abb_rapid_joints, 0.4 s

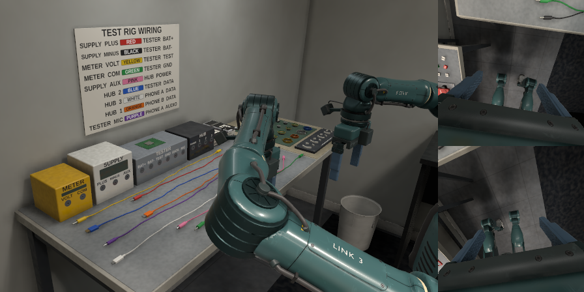R joints 127 42 -99 107 -59 97 -115, 383 -159 222, 0 0 -100, 0 -100 0, 110. L joints 116 30 -95 89 113 -98 60, 464 119 201, 0 0 -100, 0 -100 0, 110. Torso joints 262. Base. Camera 69 681 611, 61 -69 -38, -73 -68 4
T_ROB_R: MoveAbsJ [127.4,41.9,-99.0,107.4,-58.8,97.3,-114.6], vmax, fine, tool0;
T_ROB_R: g_MoveTo 110.0;
T_ROB_L: MoveAbsJ [116.5,29.7,-95.5,89.0,112.9,-98.1,59.8], vmax, fine, tool0;
T_ROB_L: g_MoveTo 110.0;
Set_torso [262.4];
Set_base [0.0,0.0,0.0];

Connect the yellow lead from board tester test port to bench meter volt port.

T_ROB_R: MoveAbsJ [127.3,42.0,-99.1,107.3,-58.8,97.3,-114.8], vmax, fine, tool0;
T_ROB_L: MoveAbsJ [116.4,29.6,-95.5,88.7,112.9,-98.1,59.7], vmax, fine, tool0;
Set_base [53.8,-18.3,0.8];
